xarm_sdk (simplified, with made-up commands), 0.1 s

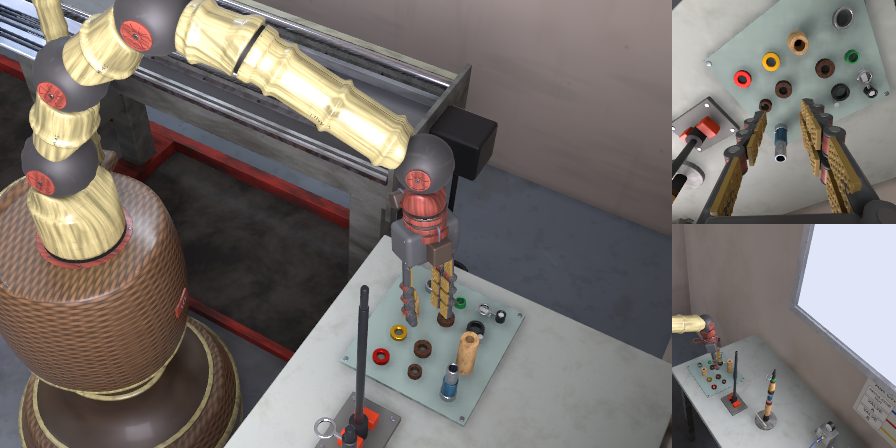R 700 -143 118, 11 -14 -98, 77 64 0, 43. Camera 707 -913 1166, -13 65 -75, 98 20 0
arm.set_servo_cartesian([700.4, -143.1, 117.9, -179.9, 10.3, 129.9])
arm.set_gripper_position(274)

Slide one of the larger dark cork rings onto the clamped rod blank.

arm.set_servo_cartesian([700.3, -143.3, 110.3, -179.8, 11.4, 129.9])
